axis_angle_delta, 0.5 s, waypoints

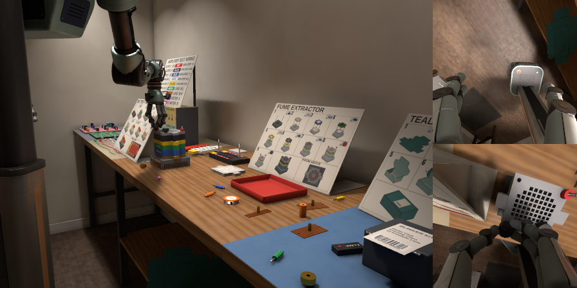R 584 -166 177, 0 0 -100, -53 -85 0, 16, tips 0 -17 145, 12 16 146, -12 16 146. L 367 309 221, 0 0 -100, 0 -100 0, 126, tips 0 75 145, 12 -74 147, -12 -74 147. Base. Camera -796 -615 350, 97 13 -18, 14 -99 0

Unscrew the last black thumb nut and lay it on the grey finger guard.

right position: -0.2 0.0 0.0; rotation: 0.01 0.00 1.00 66.7; gripper: 0.1; thumb: 0.0 2.0 -0.9; index: 0.0 -1.6 -0.6; middle: 0.0 -1.6 -0.6
left position: 0.0 -0.1 0.0
base: 0.0 0.0 0.0
